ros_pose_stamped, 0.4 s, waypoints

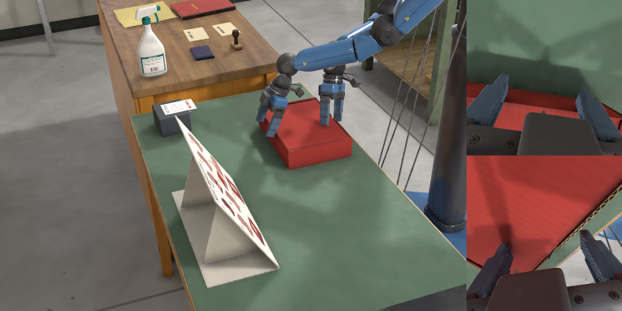R 407 6 64, 17 32 -93, -74 -59 -34, 94. L 627 -33 69, 36 -2 -93, -1 -100 2, 94. Base. Camera 1163 1594 1094, -21 -81 -55, -96 29 -6
right_pose: {position: {x: 0.4069, y: 0.0064, z: 0.0644}, orientation: {x: -0.891, y: 0.416, z: -0.011, w: 0.184}}
right_gripper: {position: 0.0938}
left_pose: {position: {x: 0.6269, y: -0.0325, z: 0.0695}, orientation: {x: 0.983, y: -0.002, z: 0.183, w: 0.009}}
left_gripper: {position: 0.0940}
base: {forward: 0.0000, left: 0.0000, turn_left: 0.000}

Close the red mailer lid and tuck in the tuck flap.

right_pose: {position: {x: 0.4063, y: 0.0062, z: 0.0679}, orientation: {x: -0.891, y: 0.416, z: -0.008, w: 0.180}}
right_gripper: {position: 0.0935}
left_pose: {position: {x: 0.6271, y: -0.0326, z: 0.0752}, orientation: {x: 0.983, y: 0.004, z: 0.185, w: 0.011}}
base: {forward: 0.0001, left: 0.0004, turn_left: 0.000}
